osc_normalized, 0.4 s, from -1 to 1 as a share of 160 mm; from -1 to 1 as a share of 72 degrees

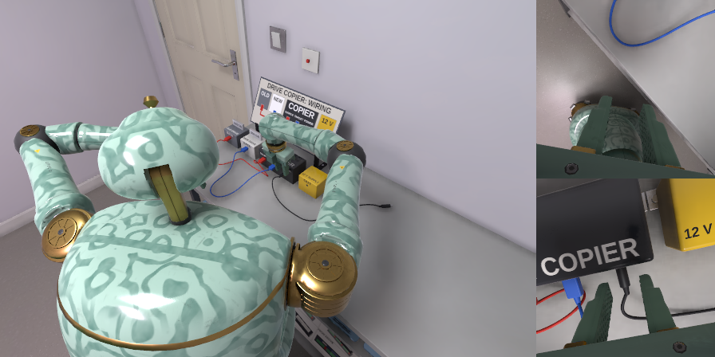R 625 -75 76, 14 -9 -99, -57 -82 -1, 30. L 446 171 137, 18 -20 -96, 1 -98 21, 30. Base. Camera -153 -223 779, 71 18 -68, 20 -98 -5

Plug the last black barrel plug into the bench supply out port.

[-0.102, -0.552, 0.183, 0.003, 0.004, -0.150, 0.46, 0.000, 0.000, 0.000, 0.000, 0.000, 0.000, 0.46, 0.000, 0.000, 0.000]
